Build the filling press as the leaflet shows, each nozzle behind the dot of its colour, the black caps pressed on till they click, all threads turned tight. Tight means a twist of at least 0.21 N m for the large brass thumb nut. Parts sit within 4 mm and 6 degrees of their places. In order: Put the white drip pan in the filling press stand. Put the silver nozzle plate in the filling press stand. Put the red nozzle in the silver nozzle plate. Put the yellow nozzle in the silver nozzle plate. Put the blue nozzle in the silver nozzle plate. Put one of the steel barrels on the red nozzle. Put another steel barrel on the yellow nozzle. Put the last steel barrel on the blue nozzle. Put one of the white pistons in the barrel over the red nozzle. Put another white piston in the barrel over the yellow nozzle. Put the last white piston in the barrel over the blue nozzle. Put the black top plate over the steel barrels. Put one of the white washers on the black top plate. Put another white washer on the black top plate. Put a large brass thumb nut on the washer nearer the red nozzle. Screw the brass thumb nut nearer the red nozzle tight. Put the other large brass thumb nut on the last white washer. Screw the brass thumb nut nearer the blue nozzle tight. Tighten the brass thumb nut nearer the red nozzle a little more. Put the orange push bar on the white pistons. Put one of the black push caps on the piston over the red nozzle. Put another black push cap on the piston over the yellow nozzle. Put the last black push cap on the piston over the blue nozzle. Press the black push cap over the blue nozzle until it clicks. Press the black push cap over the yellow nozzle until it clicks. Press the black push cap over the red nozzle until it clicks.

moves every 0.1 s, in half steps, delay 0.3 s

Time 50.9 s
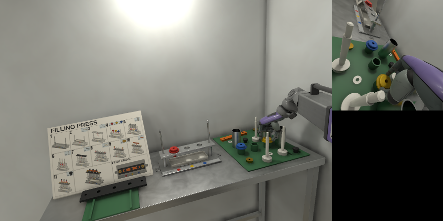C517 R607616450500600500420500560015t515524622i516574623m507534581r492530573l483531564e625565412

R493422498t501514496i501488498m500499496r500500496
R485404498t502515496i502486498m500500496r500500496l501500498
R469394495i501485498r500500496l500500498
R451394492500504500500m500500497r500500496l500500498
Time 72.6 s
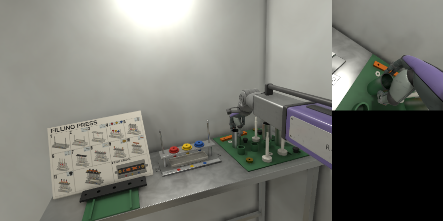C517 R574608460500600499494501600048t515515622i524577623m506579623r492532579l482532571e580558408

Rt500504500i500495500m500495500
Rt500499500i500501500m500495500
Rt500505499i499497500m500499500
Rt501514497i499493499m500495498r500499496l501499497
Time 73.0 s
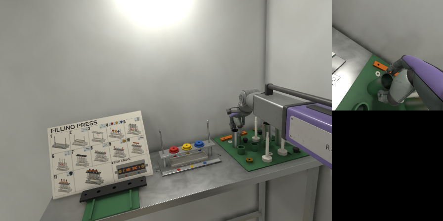C517 R574608460500600499494501600041t515517622i524572623m506573623r492532579l482532571e580558408

Rt501519495i499490498m500494497l501499496
Rt501518496i499492498r500499496l502499496
Rt502518496i499490498m500492498r500499496l502499496
R502494499t502518496m500491498r500499496l502499496
R500478497r500499496l501499496
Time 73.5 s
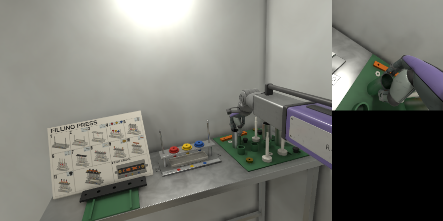C517 R574608460500600499494501600038t515518622i524571623m506571623r492531576l482532568e580558408

R500456497t502519496r500499496l501499496
R497424497r500499496l500500497
R495400497
R485384495t502520495i498489498m500490497r500499496l500500498
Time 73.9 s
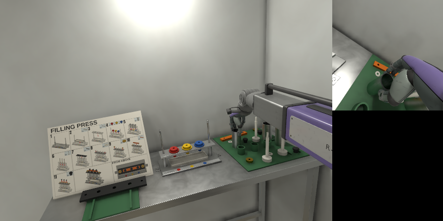C517 R574607460500600499494501600037t515518622i524571623m506571623r492530573l484530563e580557408

R475380490t502522495i498488498m500489497r500499496l500500498
R461382486t502524493i498486497m500488496r500499496
R449390484r500500496l500501499
R433400481501500502500l500501499
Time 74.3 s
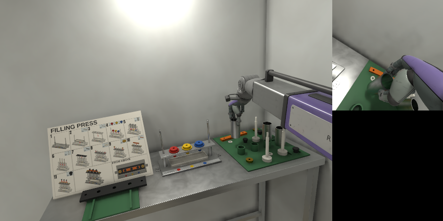C517 R572588460500600500494500600037t515519622i524571623m506571623r492529568l483530559e578538407

R422412478
R411428474
R403440471
R395452467
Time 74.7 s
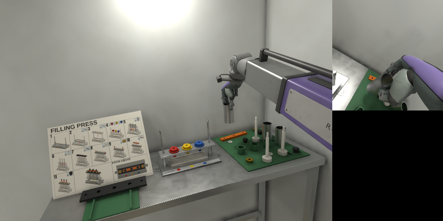C517 R561567457500600500494500600037t515519622i524570623m506570623r492528565l483531557e568522405

R390464468
R387476468
R386484467
R385494465
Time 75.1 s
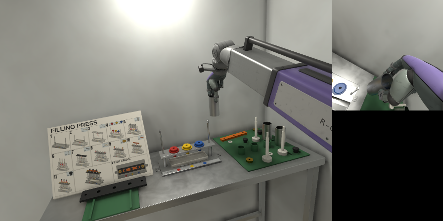C517 R544558452500600500494500600037t515519622i524570623m506570623r492528565l483531557e555515401

R388506465
R390522468
R399540469
R413564473
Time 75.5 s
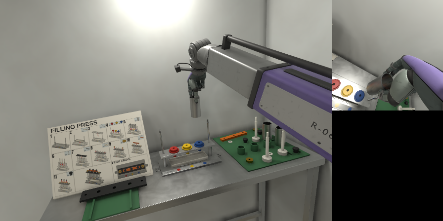C517 R519555446500600500494500600037t515519622i524570623m506570623r492528565l483531557e531513395

R431584478
R453596485
R472596490t503525493r500500498
R489578494
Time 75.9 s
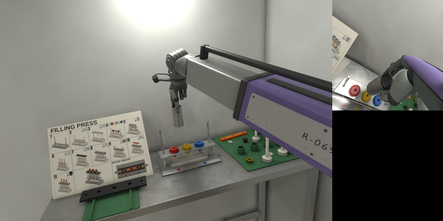C517 R500565440500600500494500600037t515519622i524570623m506570623r492528565l483531557e516523391

R497554497
R502524499
hold
hold
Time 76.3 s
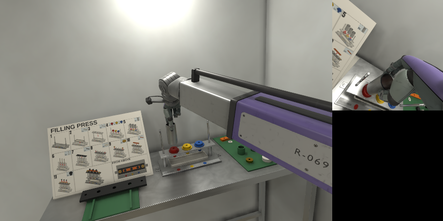C517 R494581439500600500494500600037t515519622i524570623m506570623r492528564l483531557e513535390

hold
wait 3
R503496497
hold
hold
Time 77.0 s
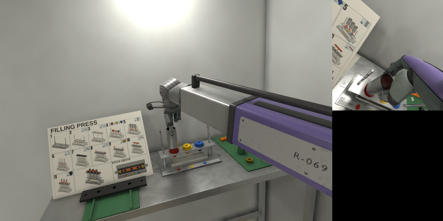C517 R494585439500600500494500600037t515519622i524570623m506570623r492528564l483531556e513538390

R504500499
R506506498
R504510499
R503512497
R502510499
R503510497
hold
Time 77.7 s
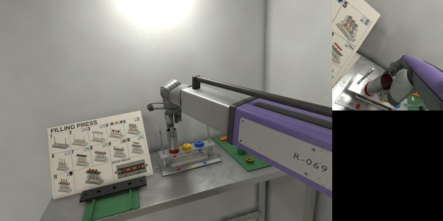C517 R495587439500600500494500600037t515519622i524570623m506570623r492528564l483531556e514540390

hold
hold
R502498499t502519496i499490499m499491497
R502500499t501506499i500497500m500497499r500500499
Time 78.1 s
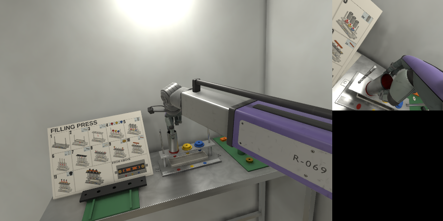C517 R495589439500600500494500600037t515519622i524570623m506570623r492528564l483531556e514542390

Rt500499500i500501500m500501500r500500501
Rr499500500
Rm500501500r500500499
Rt500499500i500501500m500501500r500500499
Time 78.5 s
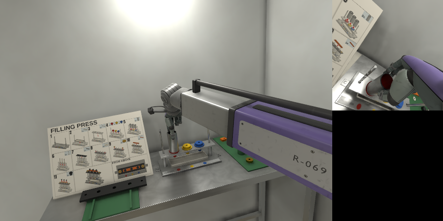C517 R495589439500600500494500600038t515518622i525571623m506571623r492528564l483531556e514542390

R503496497t500497500i500503500m500503500
R503490497t500494500i499509500m500508500r500500503l500500504
R502474499t500493500i499511500m500511500r500499505l500500505
R508460501i499510500m500510500r499501509l500501510
R535454507500502500500t500498500r499501506l500500506
